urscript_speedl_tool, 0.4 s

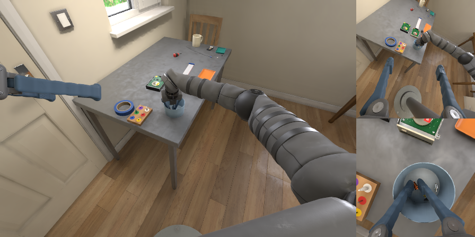R -39 606 630, -5 96 29, 98 0 20, 11. L -234 205 261, 32 66 67, 95 -22 -24, 124. Camera 625, 0 74 67, 100 0 0

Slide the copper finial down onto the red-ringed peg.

speedl(in_tool([0.000, 0.000, 0.000, 0.00, 0.00, 0.00]), a=5) # right
rq_move(238) # right
speedl(in_tool([0.000, 0.000, 0.000, 0.00, 0.00, 0.00]), a=5) # left
rq_move(0) # left
